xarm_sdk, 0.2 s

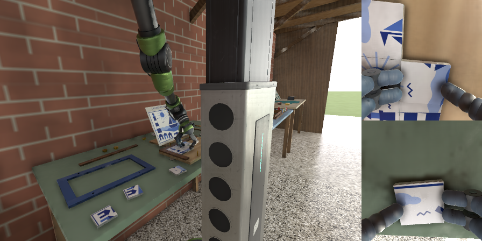R 148 -529 6, 0 0 -100, 14 -99 0, 42, tips 0 -29 129, 12 30 131, -12 30 131. L 251 -195 22, 0 0 -100, -100 -1 0, 42, tips 0 30 129, 12 -29 131, -12 -29 131. Base. Camera -294 455 358, 65 -73 -21, -75 -66 -3
right.set_servo_cartesian([147.7, -529.3, 6.2, -179.7, 0.0, 8.2])
right.set_gripper_position(285)
right.move_thumb(0.0, -29.3, 129.1)
right.move_index(11.5, 30.1, 130.6)
right.move_middle(-11.5, 30.0, 130.7)
left.set_servo_cartesian([251.2, -194.7, 22.1, -180.0, 0.2, -89.6])
left.set_gripper_position(284)
left.move_thumb(0.0, 30.0, 129.4)
left.move_index(11.5, -29.1, 130.6)
left.move_middle(-11.5, -29.2, 130.7)
base.move(0.0, 0.0, 0.0)

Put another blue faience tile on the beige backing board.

right.set_servo_cartesian([147.6, -529.7, 6.5, -179.8, 0.1, 8.2])
right.set_gripper_position(185)
right.move_thumb(0.0, -8.3, 117.1)
right.move_index(11.5, 12.1, 123.6)
right.move_middle(-11.5, 12.0, 123.7)
left.set_servo_cartesian([252.6, -194.1, 21.6, -180.0, 0.2, -89.5])
left.set_gripper_position(306)
left.move_thumb(0.0, 32.0, 128.5)
left.move_index(11.5, -32.1, 130.6)
left.move_middle(-11.5, -32.2, 130.7)
